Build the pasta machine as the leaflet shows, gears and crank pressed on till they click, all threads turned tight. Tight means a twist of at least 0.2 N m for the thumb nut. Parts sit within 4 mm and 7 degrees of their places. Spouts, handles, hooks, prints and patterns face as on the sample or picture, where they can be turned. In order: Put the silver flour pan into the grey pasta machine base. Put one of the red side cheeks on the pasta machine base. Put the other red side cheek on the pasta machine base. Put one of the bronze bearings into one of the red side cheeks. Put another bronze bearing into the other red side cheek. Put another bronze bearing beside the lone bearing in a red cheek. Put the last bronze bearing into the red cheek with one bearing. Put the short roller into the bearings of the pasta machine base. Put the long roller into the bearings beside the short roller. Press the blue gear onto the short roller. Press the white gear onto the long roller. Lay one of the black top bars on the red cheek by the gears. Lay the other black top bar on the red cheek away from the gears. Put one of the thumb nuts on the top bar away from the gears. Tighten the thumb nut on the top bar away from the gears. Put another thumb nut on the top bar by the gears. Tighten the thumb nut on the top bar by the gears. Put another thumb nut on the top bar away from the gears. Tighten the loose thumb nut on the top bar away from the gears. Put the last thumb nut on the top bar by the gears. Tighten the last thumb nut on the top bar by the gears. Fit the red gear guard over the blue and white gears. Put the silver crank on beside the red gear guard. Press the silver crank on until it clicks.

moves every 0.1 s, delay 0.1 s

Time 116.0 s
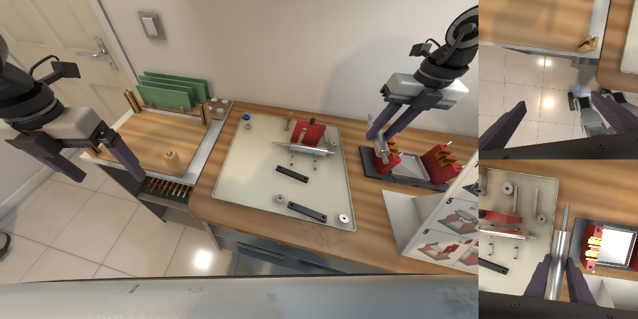C552 R603595339500600500597500474029e628525267 L428589302500600500600500502128e370534256

R517499499500518500500e503499494
R517498500500519500500e503501494
R517499500500519500500e502500496
R518499500500519500500
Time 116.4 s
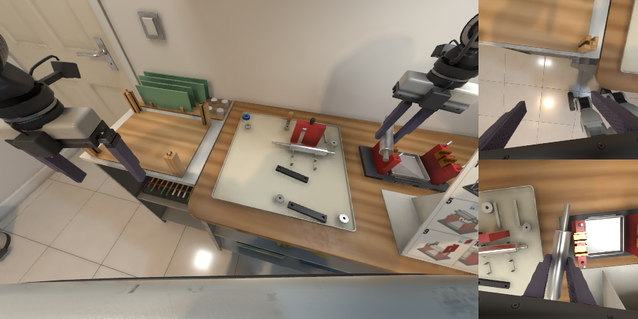C552 R610595338499600500586501448029e629525266 L428589302500600500600500502128e369534256

R518499499500518500500
R517498499500518500500
R517499500500519500500
R517499500500519499500
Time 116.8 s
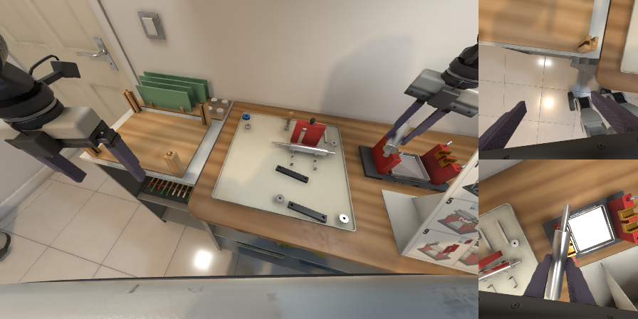C552 R618595338499600500567501426029e630525264 L428589302500600500600500502128e369534256

R517499500500518499500
R517498500500518500500
R518499499500519501500
R517499499500519500500
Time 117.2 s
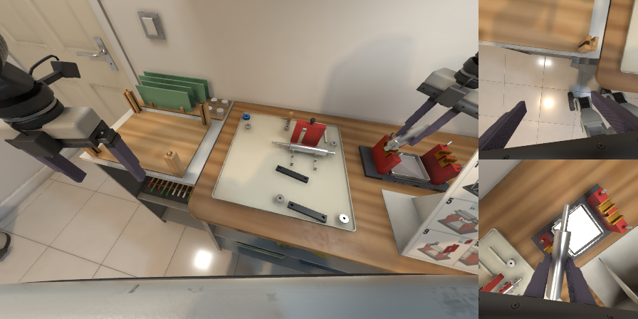C552 R626595338499600500543501410029e630526263 L428589302500600500600500502128e369534256

R517499500500518500500
R517498500500518500500
R517499500500519500500
R517499500500519500500
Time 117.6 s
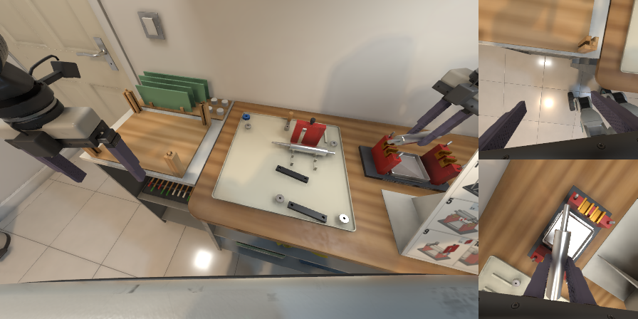C552 R634595338499600501516501401029e631527263 L428589302500600500600500502128e369534256

R517499500500518500500
R517499500500518499500e498496504
R516505500500518499500
R514512500500516500500
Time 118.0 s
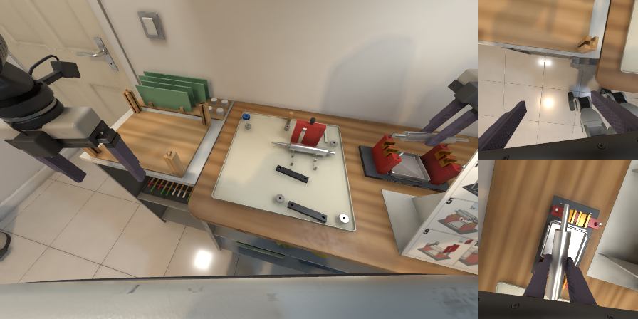C552 R641596338500600501487501401029e630526263 L428588302500600500600500502128e369534256

R510517499500510500500
R504516500
R500509500
R499502500500500500500
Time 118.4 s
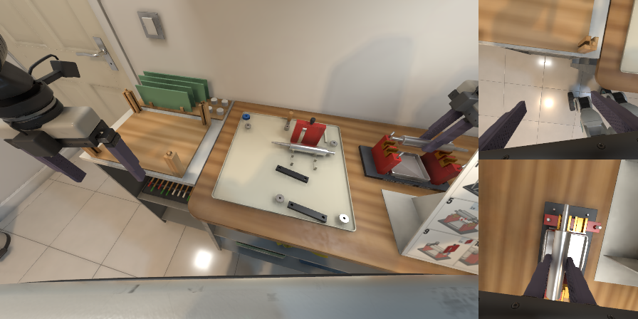C552 R645603338500600500475500403029e630528264 L428588302500600500600500502128e369534256

hold
hold
R500501499500500499500
R500504499499500498500
R500507499
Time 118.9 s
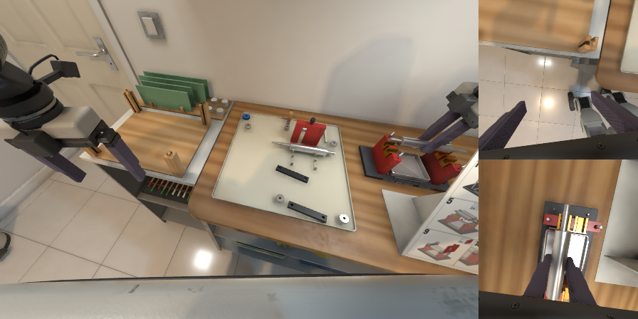C552 R645604338500600500475500403029e630529264 L428588302500600500600500502128e369534256

R500508500
R500508500
R500506500
R500503500
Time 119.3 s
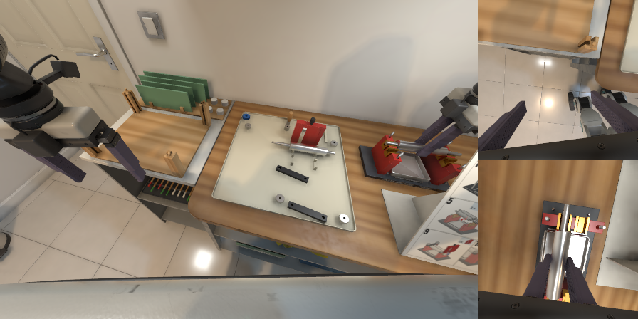C552 R645608338501600499475500403029e630530265 L428588302500600500600500502128e369534256

hold
hold
R500500499500500499512
hold
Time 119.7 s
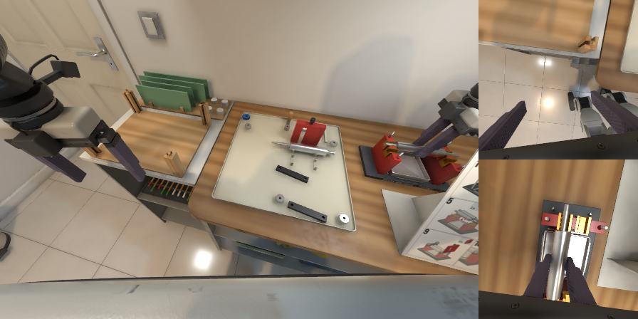C552 R645609338501600500475500403029e630530265 L428588302500600500600500502128e370534256

hold
hold
R500500500
hold
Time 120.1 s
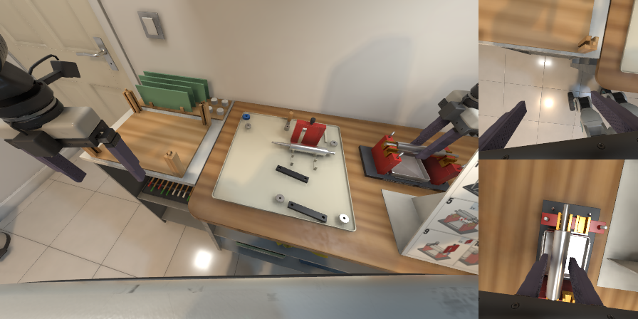C552 R645609338501600500475500403041e630530265 L428588302500600500600500502128e370534256

hold
hold
R500493500
R500483500
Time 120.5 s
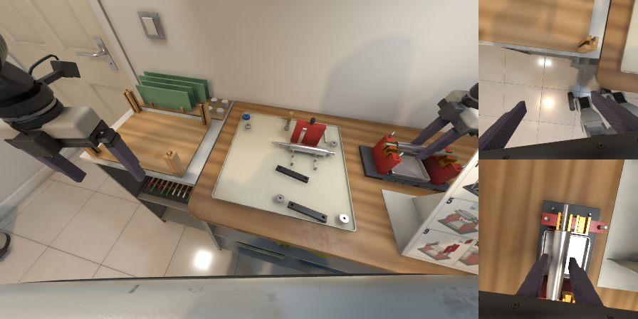C552 R645609338502600500475500403041e630530265 L428588302500600500600500502128e370534256

R497470501
R491462502500500501496
R475468505
R460482507
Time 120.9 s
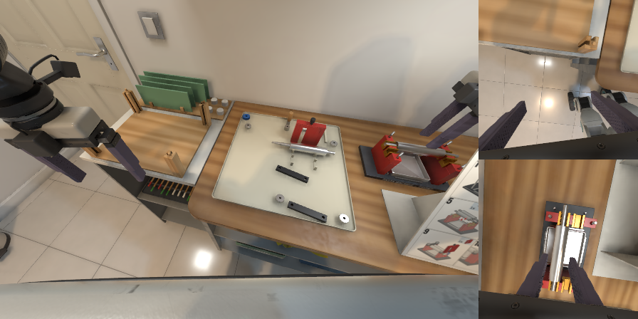C552 R642595339501600500474501403041e630527264 L428588302500600500600500502128e370534256

R453495509e494490507
R451503510
R450506509
R450507509
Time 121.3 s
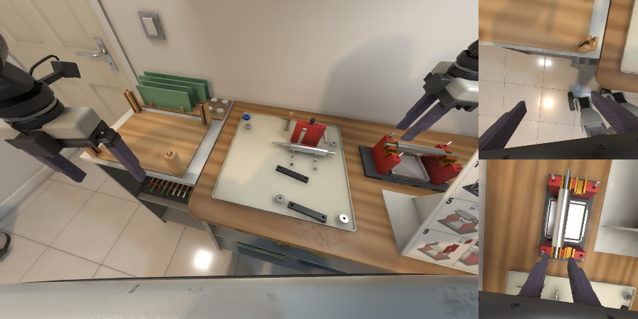C552 R621594343502600500475500403037e627523267 L428589302500600500600500502128e370534256

R450507510
R450506510
R450506509
R450506509
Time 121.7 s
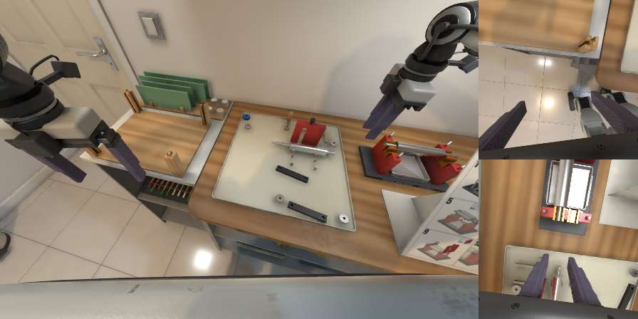C552 R599596347502600500475500403037e622522275 L428589302500600500600500502128e370534256

R451507510500499502500e479495521
R451506510
R451506510
R451508509
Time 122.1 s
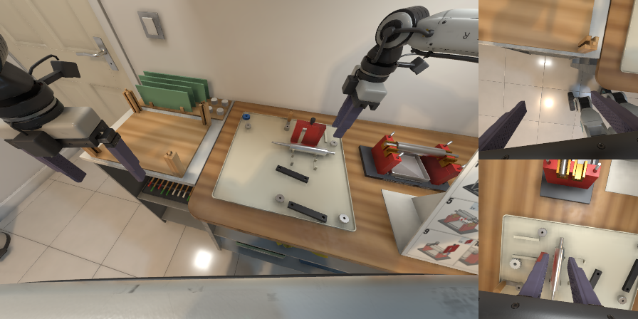C552 R580599351500600500475500403037e613520284 L428588302500600500600500502128e370534256

R458517508
R468525506
R483525504
R494519502
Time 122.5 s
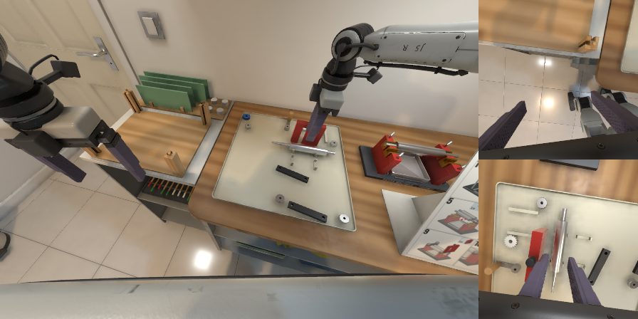C552 R561607354500600499476500403037e602522293 L428588302500600500600500502128e370534256

R500510500
hold
hold
hold
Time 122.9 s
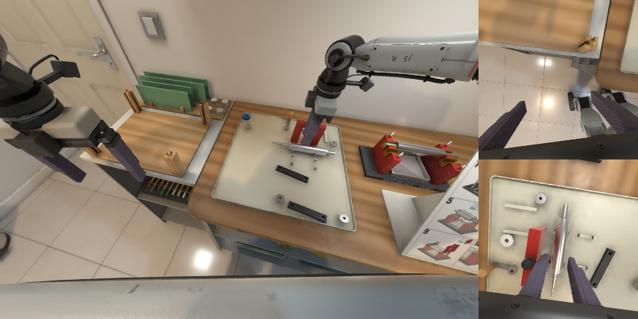C552 R560611354500600500475500403037e601525294 L428588302500600500600500502128e370534256

R500500500
R500501500
R500508501500499500500
R501516501500498500500
R501524500
R500527500
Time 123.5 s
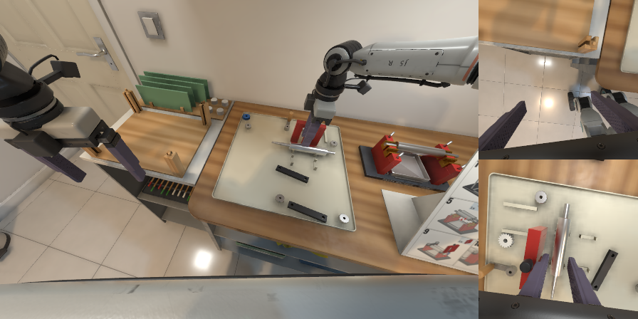C552 R560615355500600500477500403037e601526295 L428588302500600500600500502128e370534256

R500523500
R500515500
R500506500
R500502500
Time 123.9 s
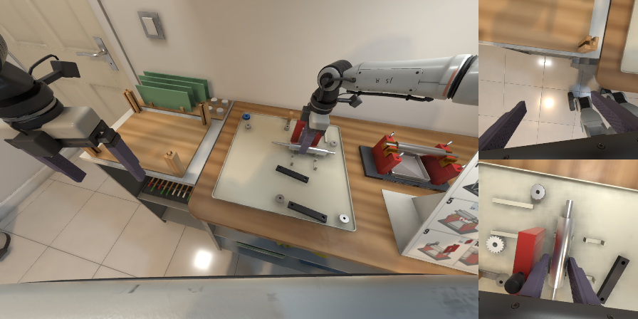C552 R560624355500600500477500403037e600531296 L428588302500600500600500502128e370534256

R500500500
hold
R500500500500500500463
hold
hold
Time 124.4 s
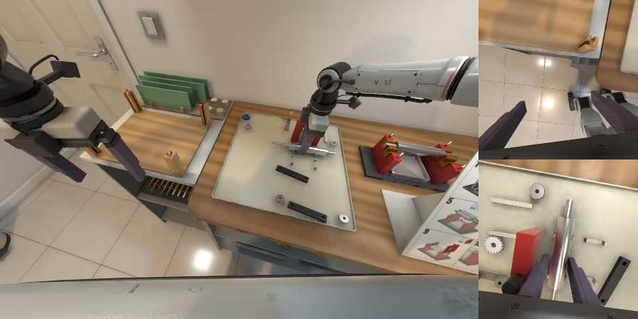C552 R560625355500600500477500403037e600531296 L428588302500600500600500502128e370534256

hold
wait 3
R500491501
R498482500500498500500
R490474495500494500500
